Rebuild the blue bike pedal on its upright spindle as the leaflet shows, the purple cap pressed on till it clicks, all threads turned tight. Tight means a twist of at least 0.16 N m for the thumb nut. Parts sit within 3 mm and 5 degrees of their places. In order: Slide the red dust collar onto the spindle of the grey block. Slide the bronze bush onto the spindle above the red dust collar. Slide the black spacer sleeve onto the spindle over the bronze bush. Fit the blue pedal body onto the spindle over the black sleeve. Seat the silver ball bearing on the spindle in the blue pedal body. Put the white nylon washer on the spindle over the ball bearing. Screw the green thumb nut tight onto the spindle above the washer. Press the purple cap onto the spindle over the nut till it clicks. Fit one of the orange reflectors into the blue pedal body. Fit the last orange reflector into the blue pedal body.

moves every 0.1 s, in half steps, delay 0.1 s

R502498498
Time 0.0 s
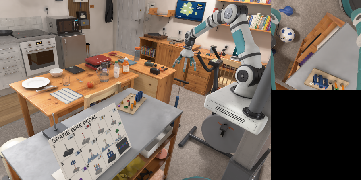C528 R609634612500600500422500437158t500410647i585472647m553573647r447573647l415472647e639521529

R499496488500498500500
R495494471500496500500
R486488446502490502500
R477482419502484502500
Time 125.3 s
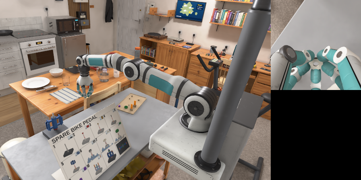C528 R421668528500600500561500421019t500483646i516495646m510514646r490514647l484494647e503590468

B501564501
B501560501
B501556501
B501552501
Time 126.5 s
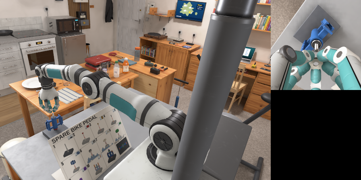C528 R383668481500600500561500421019t500483646i516495646m511514647r490514647l484494647e465590421

Ri493502497m494495496r506494495l508503496
hold
hold
hold
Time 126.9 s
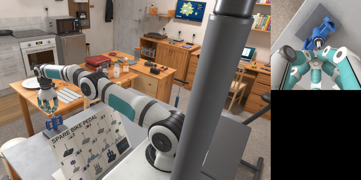C528 R382668480500600500561500421019t500483646i516495647m510514646r490514646l484495647e464590420

hold
B502499500
B504498500
B504498500
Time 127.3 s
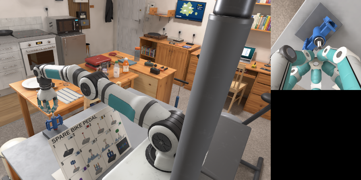C528 R382668480500600500561500421019t500483646i516494647m510514646r491514646l484495647e464590420

hold
Rm495495497r504494497l508501496
hold
hold
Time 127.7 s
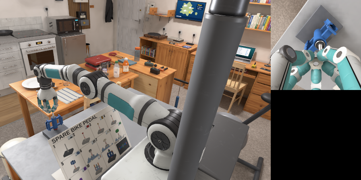C528 R381668481500600500561500421019t500483646i516494647m510514646r490514646l484495647e463590421

hold
R506500501
R509508505
R515516512
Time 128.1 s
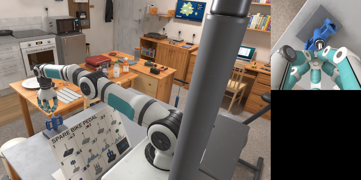C528 R382668481500600500561500421019t500483646i516495647m510514647r490514646l484494647e463590421

R515520512502500498500
R511518507
R508512501
R506502501i492502496m496494496r506495496l507503496
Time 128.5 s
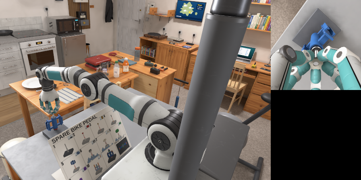C528 R383672483501600501561500421019t500483646i516495647m510514647r490514646l484494647e464592422

hold
hold
R506502499
R506506499
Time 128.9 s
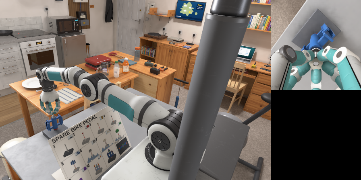C528 R383673484501600501561500421019t500483646i516494647m511514646r491514646l484495646e464593422

R504506498
R504506498500504500500
R504504498500524500500m494495497r504494497l508501496
R504502498500548502500
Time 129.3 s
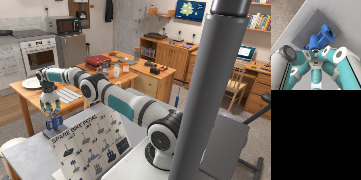C528 R383674483501600501561500421019t500483646i516494647m511514646r491514646l484495646e464594422

R504500498500560502500
R506498501500560500500
R506500501500560500500
R506500499500556500500
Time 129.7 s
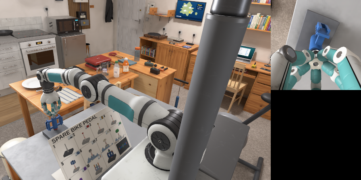C528 R384675484501600501525500403019t500483646i516495647m510514647r490514646l484494646e464595422

R504498498500536500500
R504498498
hold
hold
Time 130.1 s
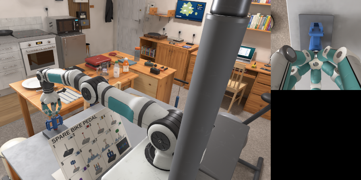C528 R384675484502600500498500400019t500483646i516495647m510514647r490514646l484494646e463597423

R506506499
R506514499
R504518498m495494496r505494496l507503496
R504516498
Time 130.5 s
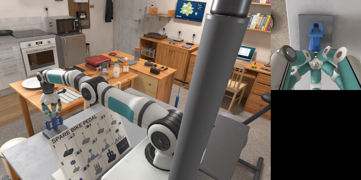C528 R384677484502600500498500400019t500483646i516495647m510514647r490514646l484494646e463597423

R504514498
R506510499
R506506499
hold
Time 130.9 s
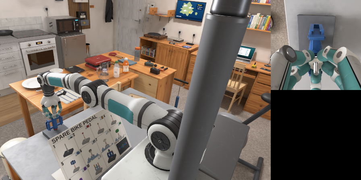C528 R384681484502600500498500400019t500483646i516495647m510514646r490514646l484495646e463601423

hold
Rt500503499i494502497m496496498r504496498l506501498
Rt500501499i498501499m499499499r501499499l502500499
Rt500499500i501500500m500501500r500501500l499500500
hold
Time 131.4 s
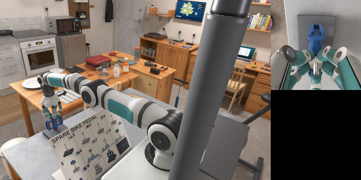C528 R384681484502600500498500400019t500482646i516495647m510514647r490514646l484494647e463601423

R504498498t500499500m500501500r500501500
Rt500499500i501499500m501501500r499501500l499500500
Rt500497500i503499500m502502500r498502500l497499500
Rt500497500i504499500m502503500r497503500l496499500
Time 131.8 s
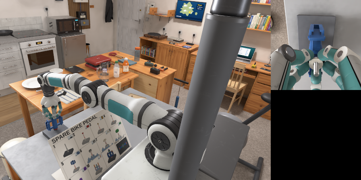C528 R384681484502600500498500400023t500481646i518494647m511516647r489516647l482494647e463601423

Rt500497500i504499500
Rl498499500
R506494499
R506484499
